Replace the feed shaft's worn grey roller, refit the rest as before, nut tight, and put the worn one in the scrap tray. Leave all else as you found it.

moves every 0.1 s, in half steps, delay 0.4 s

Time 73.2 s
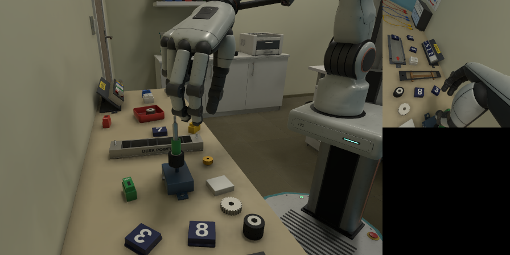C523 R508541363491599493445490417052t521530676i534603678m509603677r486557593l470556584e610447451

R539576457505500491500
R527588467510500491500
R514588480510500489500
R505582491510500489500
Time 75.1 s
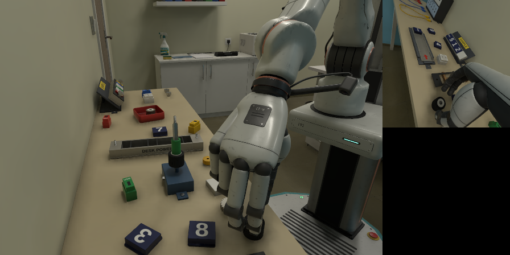C523 R529578340500600500445500417052t521530676i534603678m509603677r486557594l470556585e601454432

R501526503i500495500
R502520501t500504500i500495500m500496500
R502516501t500503500i500495500m500496500
R501512503t500503500i500495500m500496500
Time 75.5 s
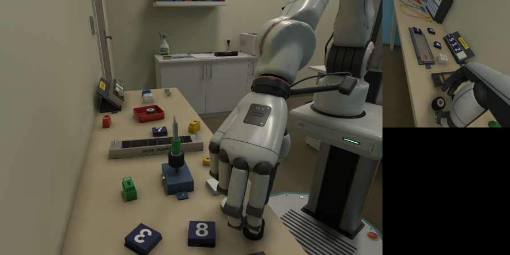C523 R529578340500600500445500417051t521530676i534603678m509603677r486557594l470556585e600455432

R501506503t500503500i500495500m500496500
Rt500504500i500495500m500496500
Rt500504500i500495500m500496500
Rt500504500i500495500m500496500
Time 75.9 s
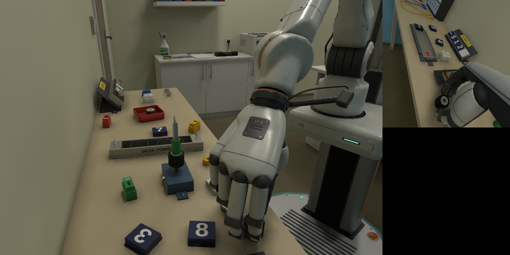C523 R529584340500600500445500417040t521535676i534596678m509597677r486557594l470556585e598456430

Rt500499500i500500499m500496501
Rt500501499i500498499m500501500
R501496503t501507498i499496499m500499499r500500499l500500499
R501490503t501513498i499494499m500497498r500500496l500500496
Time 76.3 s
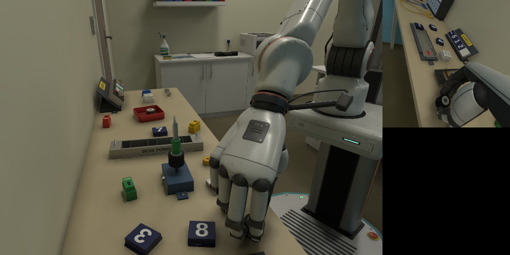C523 R529585340500600500445500417031t521539677i534590678m509592677r486557594l470556585e598456430

R501474503t501512498i499494499m500496498l501500496
R501458503497500501500i499493498m500495498r500500496l501501496
R501436503494500504500i499492498r500500496l501501496
R502418507490498509500t501511497r500500496
